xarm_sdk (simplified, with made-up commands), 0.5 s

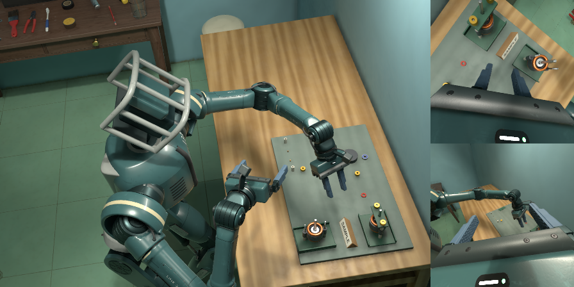R 385 -50 432, 22 94 -25, 96 -17 21, 110. L 578 128 135, 31 -35 -88, -74 -68 1, 42. Base. Camera 596 -992 1635, -22 63 -75, 97 23 -10
right.set_servo_cartesian([384.5, -49.5, 431.6, 140.2, -70.8, 118.2])
right.set_gripper_position(850)
left.set_servo_cartesian([577.6, 128.4, 135.1, 179.1, -28.1, -46.9])
left.set_gripper_position(327)
base.move(0.0, 0.0, 0.0)

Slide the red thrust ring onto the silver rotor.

left.set_servo_cartesian([650.2, 190.5, 73.2, 180.1, -26.0, -25.5])
base.move(0.2, -0.1, 0.0)
